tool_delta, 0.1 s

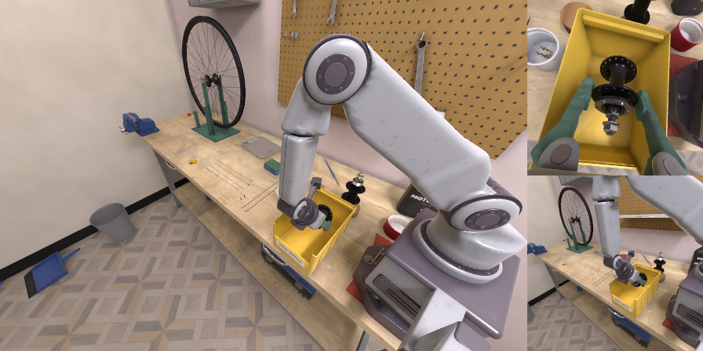R 159 444 350, 46 76 45, 67 3 -74, 63. Camera 558, 0 62 78, 100 0 0

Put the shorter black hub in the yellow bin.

R476501543500508495491
